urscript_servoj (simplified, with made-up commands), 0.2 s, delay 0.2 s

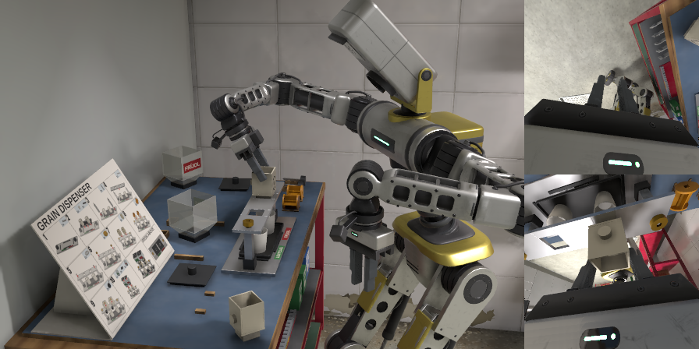R joints 103 64 -98 106 -55 101 -105, 334 -251 985, -43 25 -87, -50 -86 0, 55. L joints 116 84 -104 119 -82 98 -128, 343 369 976, 0 0 -100, 29 -96 0, 24. Torso joints 369. Base. Camera 874 1405 1628, -29 -89 -35, -95 32 -3
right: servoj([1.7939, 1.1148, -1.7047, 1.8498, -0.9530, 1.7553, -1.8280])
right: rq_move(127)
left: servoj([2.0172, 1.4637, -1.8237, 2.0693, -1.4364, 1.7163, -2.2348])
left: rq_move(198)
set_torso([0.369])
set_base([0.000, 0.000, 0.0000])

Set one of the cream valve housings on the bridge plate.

right: servoj([1.7732, 1.1172, -1.7104, 1.8549, -0.9710, 1.7364, -1.8362])
right: rq_move(150)
set_base([0.000, 0.000, -0.0001])
